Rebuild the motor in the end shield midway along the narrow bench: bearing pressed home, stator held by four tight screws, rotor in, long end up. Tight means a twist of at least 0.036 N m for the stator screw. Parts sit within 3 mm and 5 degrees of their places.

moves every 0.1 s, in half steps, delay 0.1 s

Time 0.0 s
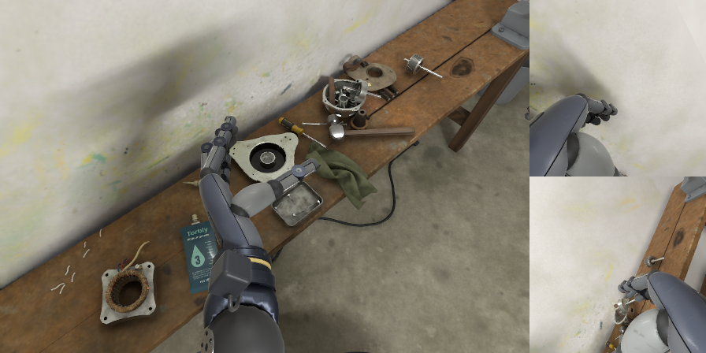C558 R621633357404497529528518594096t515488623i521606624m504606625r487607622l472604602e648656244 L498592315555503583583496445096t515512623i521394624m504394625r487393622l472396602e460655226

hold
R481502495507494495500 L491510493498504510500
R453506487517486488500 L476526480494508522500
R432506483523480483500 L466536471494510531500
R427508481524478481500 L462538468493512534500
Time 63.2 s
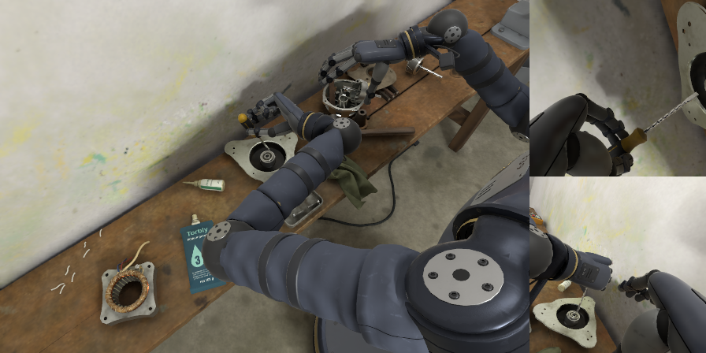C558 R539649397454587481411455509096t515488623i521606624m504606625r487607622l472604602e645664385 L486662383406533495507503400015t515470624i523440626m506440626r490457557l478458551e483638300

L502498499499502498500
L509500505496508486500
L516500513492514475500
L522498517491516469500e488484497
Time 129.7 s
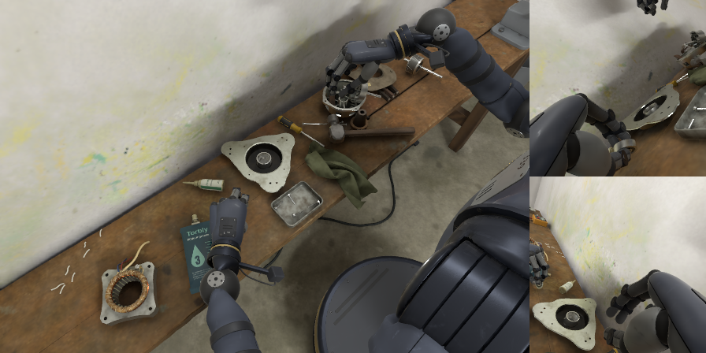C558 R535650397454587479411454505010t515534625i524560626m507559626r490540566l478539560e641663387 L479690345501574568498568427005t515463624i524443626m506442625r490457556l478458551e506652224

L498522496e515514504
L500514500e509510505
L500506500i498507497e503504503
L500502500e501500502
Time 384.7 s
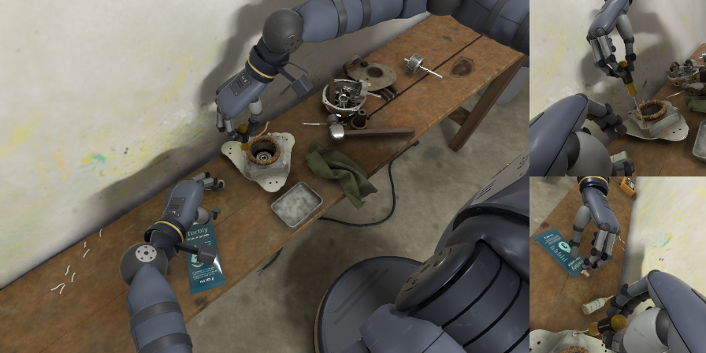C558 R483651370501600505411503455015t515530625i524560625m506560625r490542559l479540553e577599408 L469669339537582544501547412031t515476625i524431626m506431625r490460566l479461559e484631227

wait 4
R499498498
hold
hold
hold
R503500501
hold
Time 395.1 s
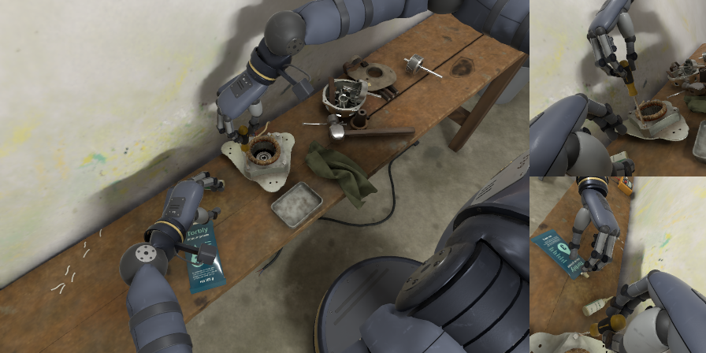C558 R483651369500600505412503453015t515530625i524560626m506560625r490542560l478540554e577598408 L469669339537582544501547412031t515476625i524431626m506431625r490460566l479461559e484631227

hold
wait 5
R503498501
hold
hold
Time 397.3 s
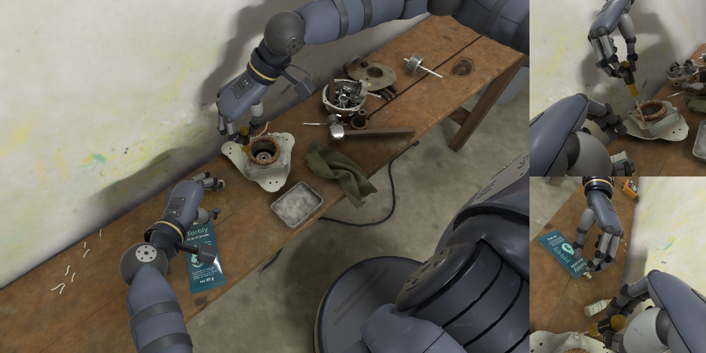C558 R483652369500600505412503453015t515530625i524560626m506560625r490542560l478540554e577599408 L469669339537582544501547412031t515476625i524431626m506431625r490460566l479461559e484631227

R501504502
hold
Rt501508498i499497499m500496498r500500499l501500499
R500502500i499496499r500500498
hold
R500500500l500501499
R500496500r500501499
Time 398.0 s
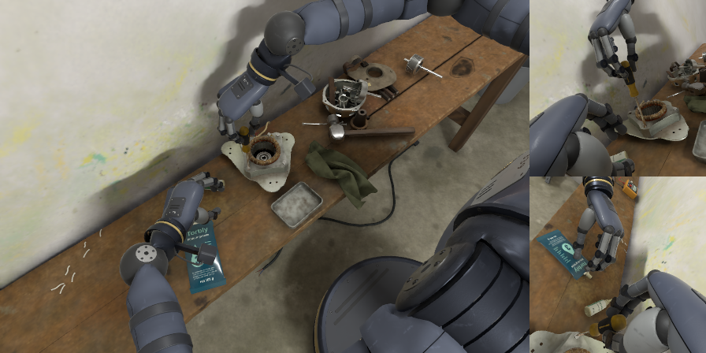C558 R483652369500600505412503453015t515530625i524559626m506560625r490542558l479541553e577599408 L469669339537582544501547412031t515476625i524431626m506431625r490460566l479461559e484631227

hold
Rt501506499i499497499m500497499
Rr500499501
Rl501499501
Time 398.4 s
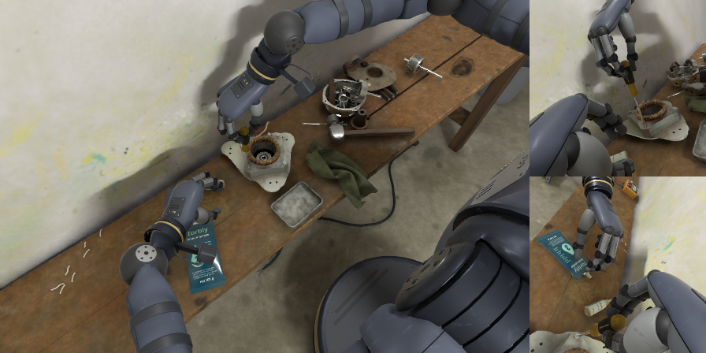C558 R483651369501600505412503453015t515529625i523560626m506560625r490542558l478541553e577599408 L469669339537582544501547412031t515476625i524431626m506431625r490460566l479461559e484631227

hold
R500502500 L500502500
R500504500e500500500 L500504500e499504498
L502504499
hold
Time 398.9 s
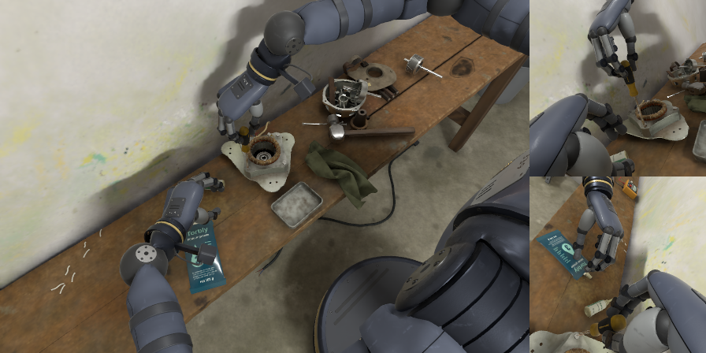C558 R483652369500600505412503453015t515529625i523560626m506560625r490542559l479540553e577599408 L469670339537582544501547412031t515476625i524431626m506431625r490460566l479461559e484632227

Rt501507498i500497499
Rt500506498
hold
hold
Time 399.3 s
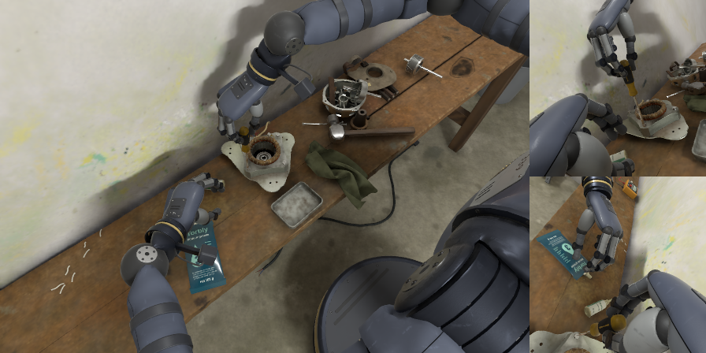C558 R483652369500600505412503453015t515529624i524559626m506560625r490542559l479540553e577599408 L469670339537582544501547412031t515476625i524431626m506431625r490460566l479461559e484631227

hold
R503496501
hold
R500496500
hold
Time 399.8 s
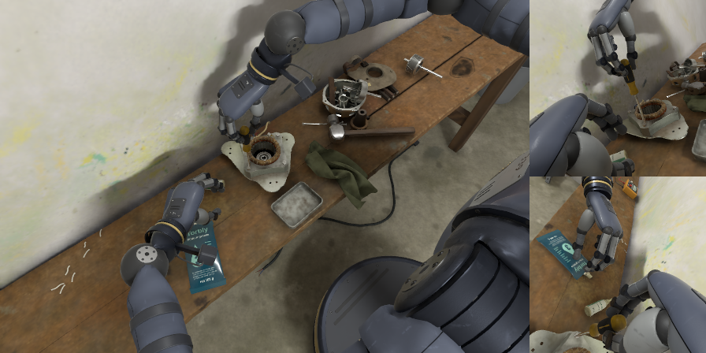C558 R483651369501600505412503453015t515529624i524559626m506560625r490542559l479540553e577599409 L469670339537582544501547412031t515476625i524431626m506431625r490460566l479461559e484631227

L500500500
hold
R498498501500512500500
R494498502500526500500
R496498502500522500500
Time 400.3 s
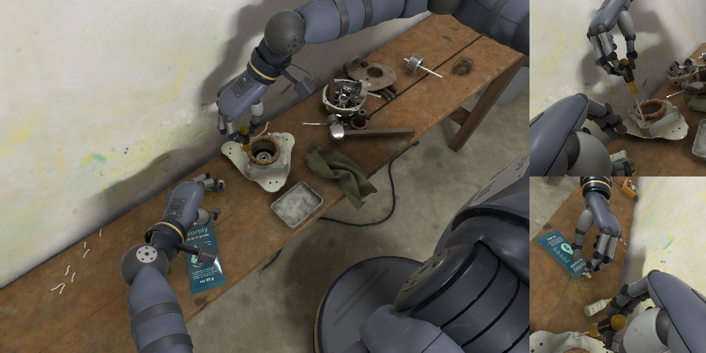C558 R483651369501600505409503458015t515529624i524559626m506560625r490542559l479540553e577597408 L469670339537582544501547412031t515476625i524431626m506431625r490460566l479461559e484632227

hold
R500500500500502500500
hold
hold
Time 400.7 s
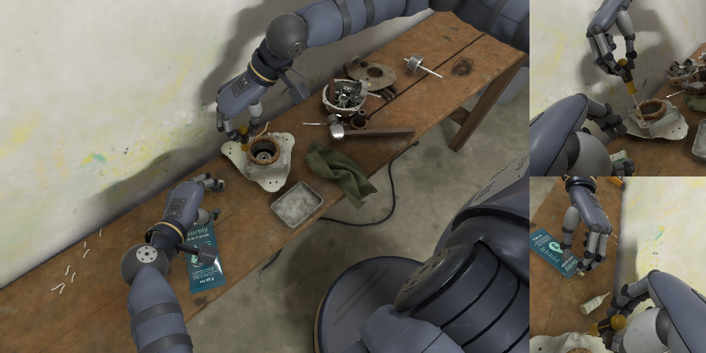C558 R483651369501600505406503465015t515529624i524559626m506560625r490542559l479540553e577597408 L469670339537582544501547412031t515476625i524431626m506431625r490460566l479461559e484632227

hold
R502502499
hold
R501500502
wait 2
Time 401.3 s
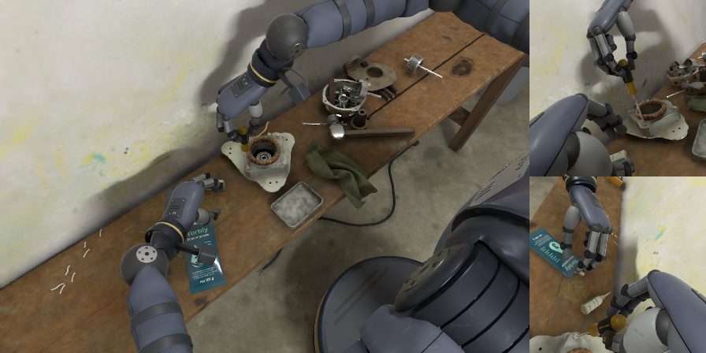C558 R483651369501600505406503465015t515529624i524559626m506560625r490542559l479540553e577597408 L469670339537582544501547412031t515476625i524431626m506431625r490460566l479461559e484632227

R500500500
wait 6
R502502499
R502504499
hold
hold
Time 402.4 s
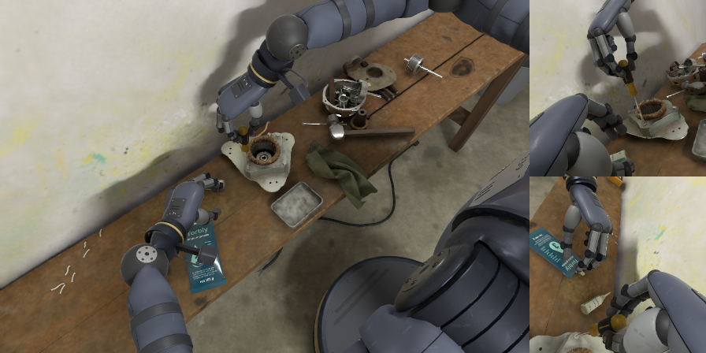C558 R483652369501600505406503465015t515529624i524559626m506560625r490542559l479540553e577597408 L469670339537582544501547412031t515476625i524431626m506431625r490460566l479461559e484632227

hold
R500498500
R500496500
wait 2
R500498500
hold
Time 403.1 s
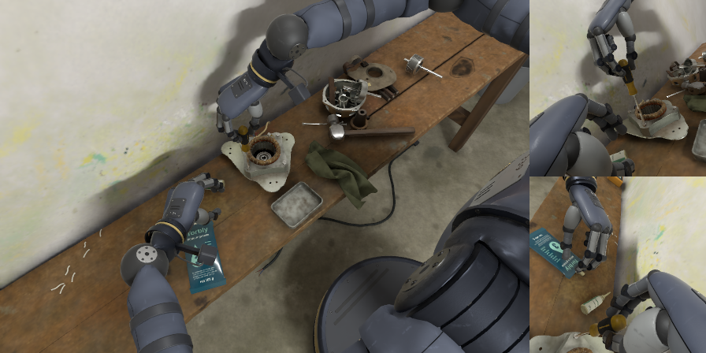C558 R483651369501600505406503465015t515529624i524559626m506560625r490542559l479540553e577597408 L469670339537582544501547412031t515476625i524431626m506431625r490460566l479461559e484632227

hold
R500502500
R500504500
Rt502506499r500500501l500500501
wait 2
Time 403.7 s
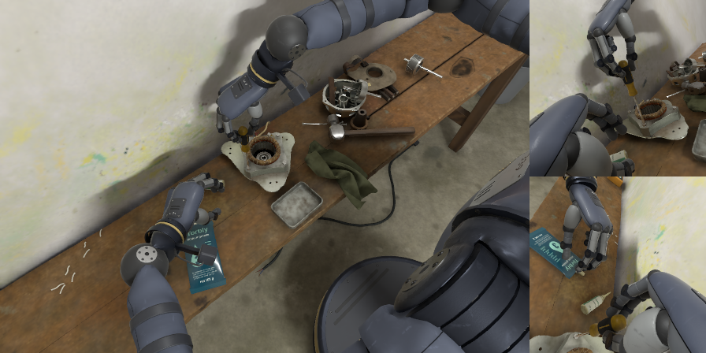C558 R483652369501600505406503465015t515529624i524559626m506560625r490541560l479540554e577597408 L469670339537582544501547412031t515476625i524431626m506431625r490460566l479461559e484632227

R500502500
hold
hold
hold
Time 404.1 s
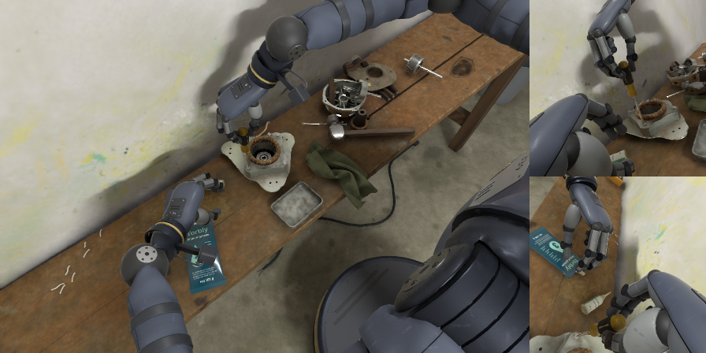C558 R482652369501600505406503465015t516529625i524560626m506560625r490542560l478540554e577598408 L469670339537582544501547412031t515476625i524431626m506431625r490460566l479461559e484632227

R503500501501530502500 L499498507501496487500
R504500500501560502500 L497496514501490471500
R506500499501570502500t500507498 L499494518501488467500
R504500498501570502500r500500499l500500499e483480486 L499494518501488467500
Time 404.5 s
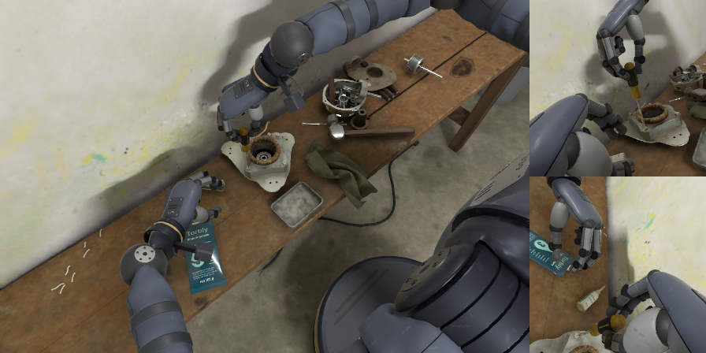C558 R483652369502600505400502492015t516529625i524560626m506560625r490542560l478540554e576594408 L469669341545576546511547412031t515476625i524431626m506431625r490460566l479461559e484634229

R503500501501572502500t500508498i499496499 L499494518501488467500
R502500499501572502500m500496499r500501498l500501499 L498494516501488467500
R500500500501572502500l501501499 L500496515503488466500
R500500500501572502500e461524460 L500496515503488466500e506512504
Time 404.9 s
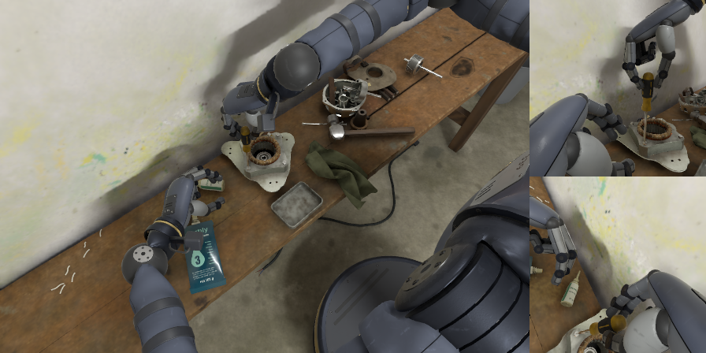C558 R484652369502600504410500543015t515530624i524559626m506560625r490542559l478541553e570593402 L469667345559563551530542414031t515476625i524431626m506431625r490460566l479461559e485638232

R500500500503572501500r500500499e461548456 L501496517501488467500e502514510
R501502497503570501500 L499496518501490467500e504516509
R501502497501570502500 L501496517501490467500e507518510
R500500500501572502500 L500494515501488467500e513522510
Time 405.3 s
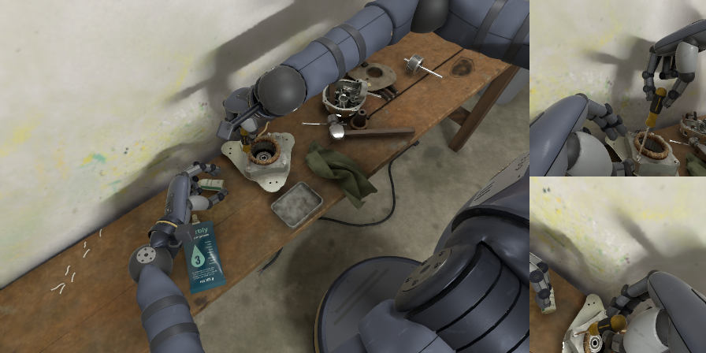C558 R484652369503600504444498583015t515530624i524559626m506559625r490542558l479541553e562600392 L469666349568546557546534418031t515476625i524431626m506431625r490460566l479461559e486641234

R500500500500572500500e461502439 L502494514501488467500e519526509
R502500499500566500500 L503496516501488467500e517524508
R502500499503542501500t501507499i499497499 L502496519501488467500e517526510
Rt501506499m500497499 L504498520501488467500e520528511
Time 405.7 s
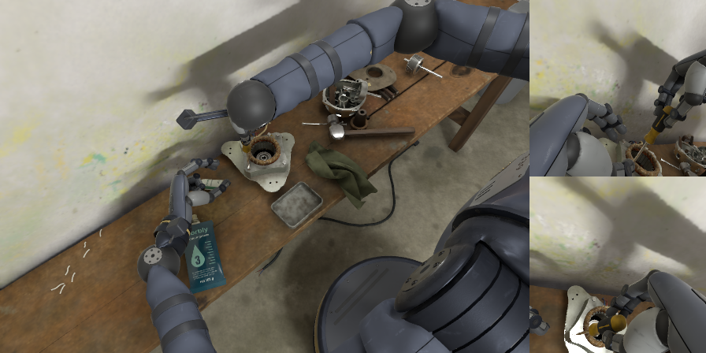C558 R484652369503600502490498599015t515530624i524559626m506559625r490542558l479541553e555601381 L470664352572528564560521423031t515476625i524431626m506431625r490460566l479461559e490647236

Rr500500501l500500501 L509496522501488467500e519524509
Ri500498499l500499501 L516496528502488469500e520526511
L529498538501492476500e521530519
L539502544500496485500e517526523
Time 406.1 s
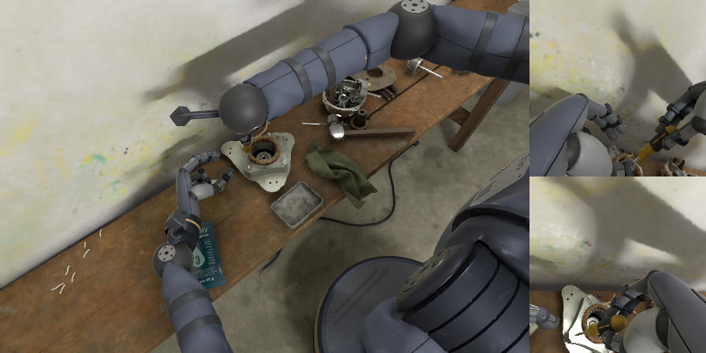C558 R484652369503600503493497600015t515529625i524560626m506560626r490542559l479541553e555601381 L472662358571510570569506428031t515476625i524431626m506431625r490460566l479461559e494653239

L540502544501498493500e507516521
L537502536
L530502529
L522502521
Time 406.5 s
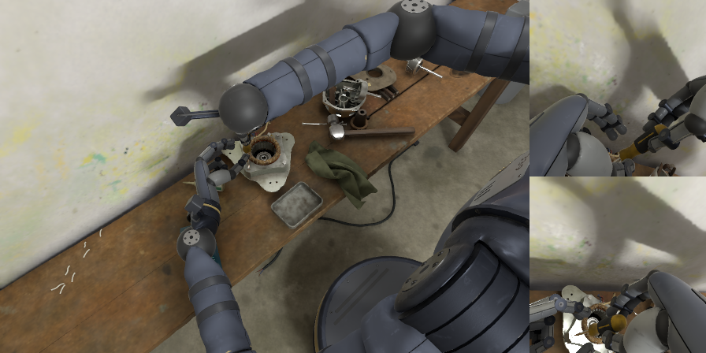C558 R484652369503600503492497600015t515529625i524560625m506560626r490542559l478540553e555601381 L480663367571506571570503429031t515476625i524431626m506431625r490460566l479461559e495656243

L512502512
hold
hold
hold
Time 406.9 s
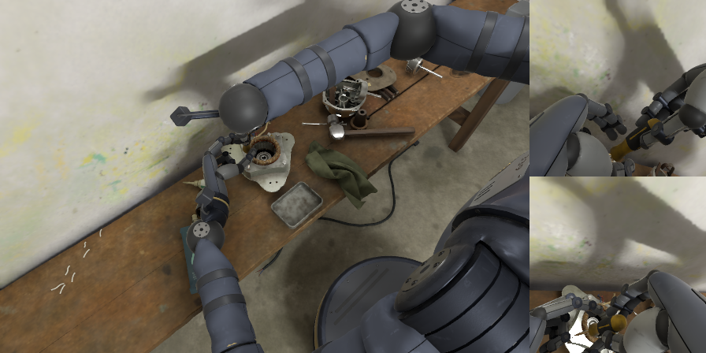C558 R484652369503600503492497600015t515529625i524560625m506560626r490542559l478540553e555601381 L482663369571506571571503429031t515476625i524431626m506431625r490460566l479461559e496656244

Lt500494500i500506500m500505500
hold
Lt500494500i500506500m500505500
Lt500497500i500507500m500505500
Lt500500499i500506500m500505500
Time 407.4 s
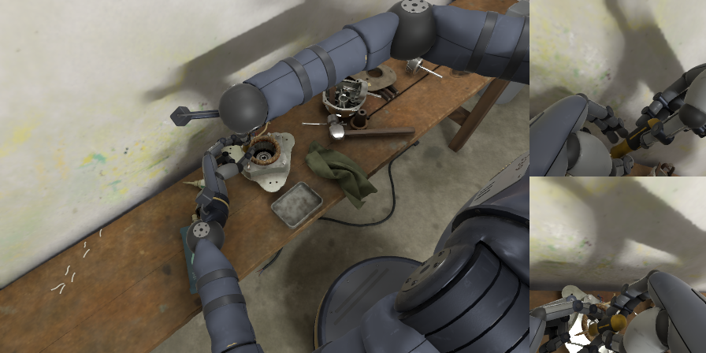C558 R484652369503600503492497600015t515530625i524560625m506560626r490542559l478540553e555601381 L482663369571506571571503429019t515471625i524438626m506437625r490460566l479461559e496656244

Li500507499m500505500
Li500502499m500505500
Lm500505500
Lt501496499i499503499m500501499
Lt501491499i499506499m500502498r500500498l500500499
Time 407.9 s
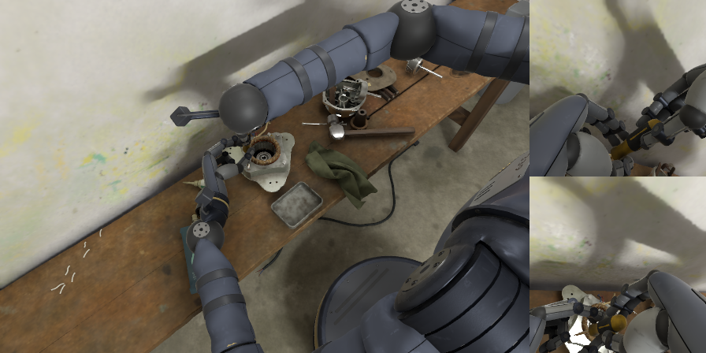C558 R484652369503600503492497600015t515529625i524560625m506560626r490542559l478540553e555601381 L482663369571506571571503429016t515473624i524441625m507441626r490460566l479461559e495656244

Lt501487497i499507498m499504497r500500497l500500497
Li499507498l501500497
Lt501488497i498508498m499506498r500500497
Rt500503499i500499500m500498499 Lm500506498r500500497l501499498
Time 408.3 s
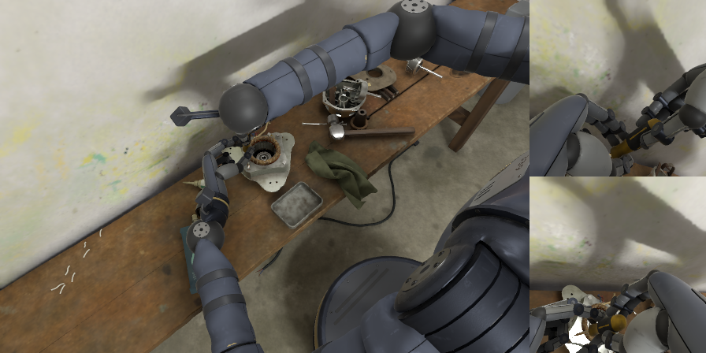C558 R484652369503600503492497600015t515530625i524560625m506560626r490542559l478540553e555601381 L482663369571506571571503429014t515471624i524442626m506441625r490460563l479461556e495656244

Rt499500500i500499500m500499500 Ll500500498
Rt500498500i500502500m500502500 Li499508497r500500497l500500498
Rt500497500i500503500m500503500 Ll500500498
Rt500496500i500505500m500505500 Lr500499497l500499498
Rt500493500i500509500m500510500r500499502l500500502
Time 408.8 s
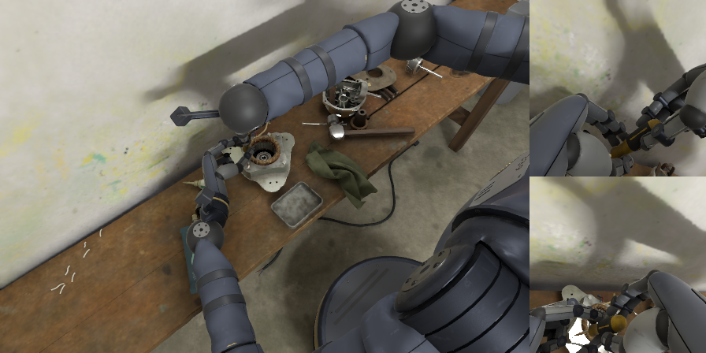C558 R484652369503600503492497600020t515527625i524562626m506562626r490542559l478540553e555601381 L482663369571506571571503429014t515471624i524443626m506442625r490460559l479460553e495656244

Rt500496500i500508500r500499504l500499504
Rr500499505 Lr500499498l500499499
Rr500499504l501499504
Rt500501500r500499503l500500502
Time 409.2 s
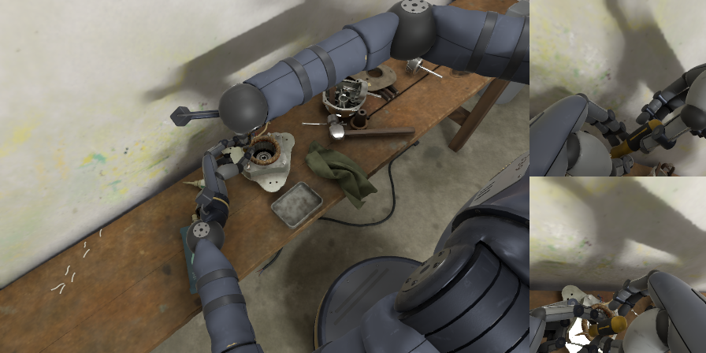C558 R484652369503600503492497600034t515522625i524570626m506571626r490541563l478539557e555601381 L482663369571506571571503429014t515471624i524443626m506442625r490459557l478459552e495656244

R500500500499500503500l500500502 Lr500499499l500499499
R500500500499500507500r500500501l500500501
R502500499499478509500
R501500497500436504500
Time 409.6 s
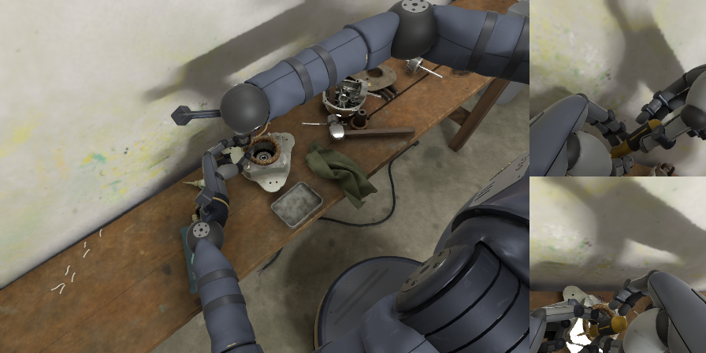C558 R484652369500600503491497600033t515523625i524571626m506571626r490540566l478539560e557601384 L482663369571506571571503429014t515471624i524443626m506442625r490458556l478458551e495656244

R504500498500408500500e551484578
R506500499501398497500e561498581
R504500500501396497500
R502500499501396497500
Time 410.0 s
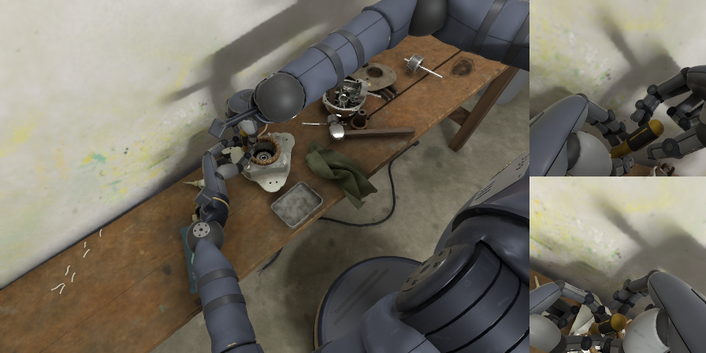C558 R484653369499600503431497573033t515523625i524571626m506571626r490540566l478539560e569601400 L482663369571506571571503429014t515471624i524443626m506442625r490458556l478458551e495656244

R501498502501398497500
R503500503501400497500
R502500504500404500500
R500498504500412500500
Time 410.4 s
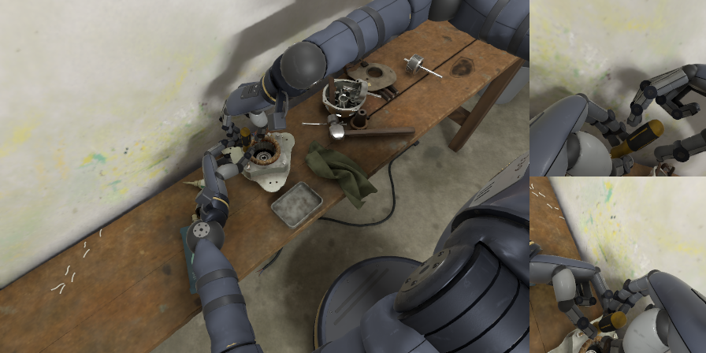C558 R485653369499600503400499507033t515523625i524571626m506571626r490540566l478539560e579602410 L482663369571506571571503429014t515471624i524443626m506442625r490458556l478458551e495656244

R497498503499420498500
R497498503499422498500
R497500503499422498500
R499500503500418500500
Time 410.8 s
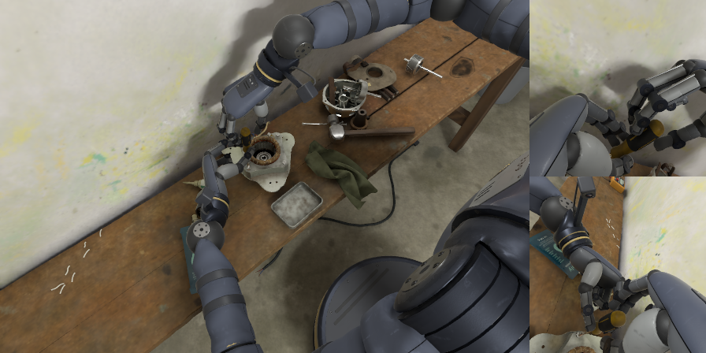C558 R485652370499600503414500449033t515523625i524571626m506571626r490540566l478539560e579605409 L482663369571506571571503429014t515471624i524443626m506442625r490458556l478458551e495656244

R498500501502412499500
R498500501501410497500e437492444
R497500499501414497500e430474434
R494498501502420499500
